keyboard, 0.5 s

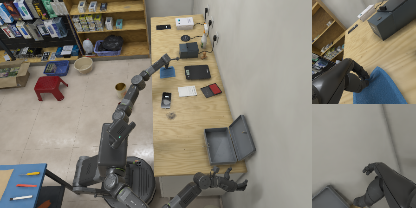R 382 1164 335, 68 42 59, 66 -1 -75, 80, tips 15 0 124, 24 94 125, 6 95 125, -10 40 66, -21 39 60. L 25 1356 1383, 1 100 0, 9 0 -100, 0, tips 15 -37 125, 24 -51 125, 6 -52 126, -10 -41 57, -22 -41 52. Base. Camera 2275, -4 81 58, 100 5 0

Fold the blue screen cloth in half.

R> x1 L> d2 r39 s32 i11 j2 ring 0 -1 -1 little 0 -1 -1
